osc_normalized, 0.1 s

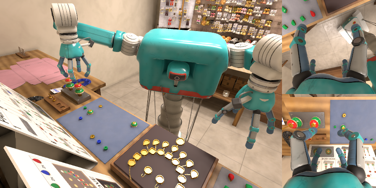R 394 -393 154, 0 0 -100, 94 34 0, 71, tips 0 -46 123, 37 0 123, 0 38 124, -38 0 123. L 486 202 120, 0 0 -100, 0 -100 0, 126, tips 0 73 123, 73 0 123, 0 -73 123, -73 0 123. Base. Camera 893 -3 431, -83 -20 -53, -25 97 3

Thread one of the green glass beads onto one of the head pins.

[0.033, 0.043, -0.132, 0.000, 0.000, 0.000, 0.17, 0.000, 0.022, 0.000, -0.020, 0.000, 0.000, 0.000, -0.024, 0.000, 0.024, 0.000, 0.000, 0.000, 0.000, 0.000, 0.000, 0.000, 0.000, -1.00, 0.000, 0.000, 0.000, 0.000, 0.000, 0.000, 0.000, 0.000, 0.000, 0.000, 0.000, 0.000, 0.000, 0.000, 0.000]
